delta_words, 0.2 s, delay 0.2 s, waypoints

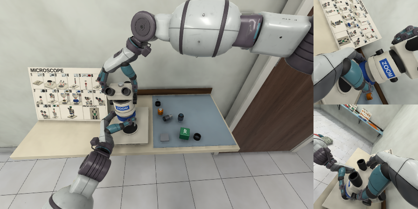R -149 330 450, -2 100 -1, -100 -2 -2, 94, tips 22 2 153, 33 116 155, 9 116 154. L -150 483 440, 68 2 73, 72 -17 -67, 86, tips 20 -11 156, 34 -114 157, 9 -121 155. Base. Head -3 43. Camera 1351, 0 68 73, 100 0 0

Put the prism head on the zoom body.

R down 3 near 1 tipaway 1 close 15t501538498i499481500m499482499 L right 0 tipaway 0 close 14t502491501i499509501m500501500 B500500500 E501500
